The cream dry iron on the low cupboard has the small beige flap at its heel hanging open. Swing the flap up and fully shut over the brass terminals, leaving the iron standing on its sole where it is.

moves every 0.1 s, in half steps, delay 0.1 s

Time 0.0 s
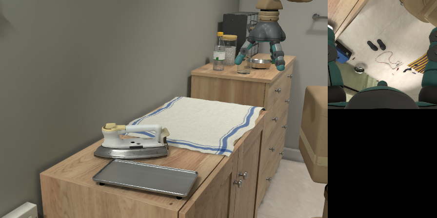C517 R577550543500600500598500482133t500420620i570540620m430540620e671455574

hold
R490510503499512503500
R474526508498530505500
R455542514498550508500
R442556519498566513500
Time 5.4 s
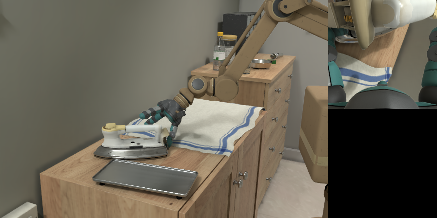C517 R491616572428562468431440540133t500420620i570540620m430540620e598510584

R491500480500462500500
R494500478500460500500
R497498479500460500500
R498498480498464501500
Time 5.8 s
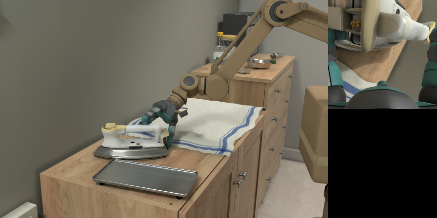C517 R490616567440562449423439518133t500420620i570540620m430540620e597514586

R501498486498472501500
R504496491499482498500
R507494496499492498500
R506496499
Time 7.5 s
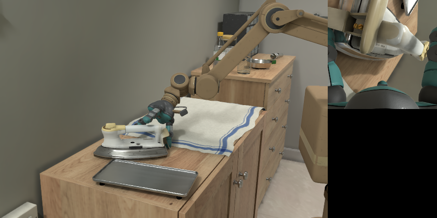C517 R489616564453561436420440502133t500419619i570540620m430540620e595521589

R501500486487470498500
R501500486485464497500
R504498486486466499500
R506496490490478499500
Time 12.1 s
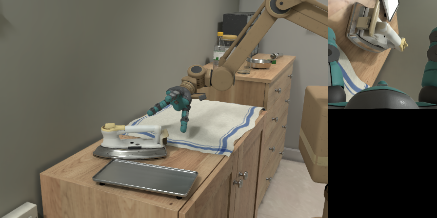C517 R504603574450546427427432508133t500420620i570540620m430540620e601508596

R503500501
hold
hold
hold
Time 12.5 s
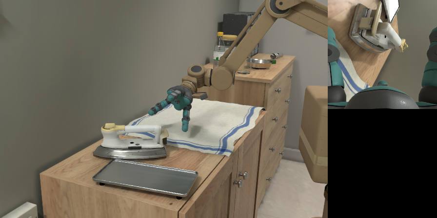C517 R505603574451546426427432507133t500420620i570540620m430540620e601508597

hold
hold
hold
hold
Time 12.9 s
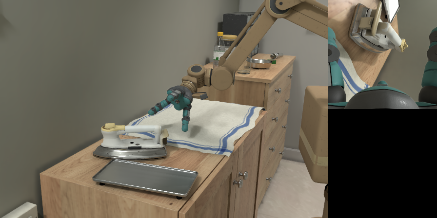C517 R505603574451546426427432507133t500420620i570540620m430540620e601508597

hold
hold
hold
hold
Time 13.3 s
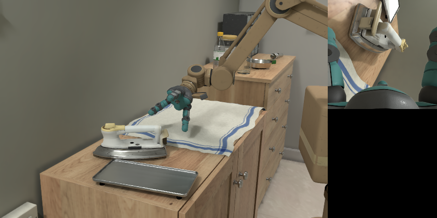C517 R505603574451546426427432507133t500420620i570540620m430540620e601508597

done
